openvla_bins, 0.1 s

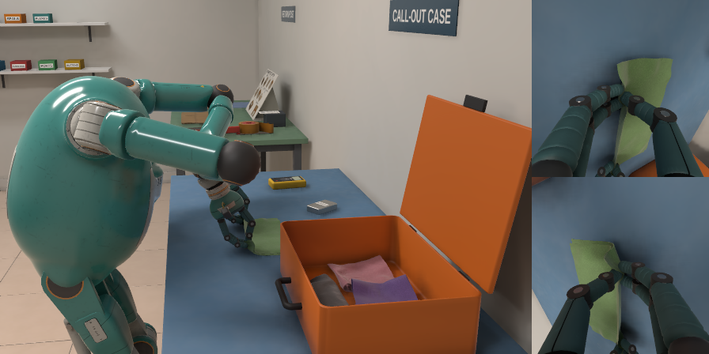R -55 171 1571, 43 86 29, -89 45 -1, 0, tips 0 -6 146, 12 5 147, -12 6 147. L -78 121 1746, 42 85 30, 89 -45 2, 0, tips 0 8 145, 12 -4 146, -12 -3 147. Base. Camera 1419, -1 -96 -27

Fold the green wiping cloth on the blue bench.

127 128 128 128 128 128 0 128 119 132 128 136 131 128 136 131 127 128 128 128 128 128 0 128 137 131 128 120 130 128 119 131 128 128 128
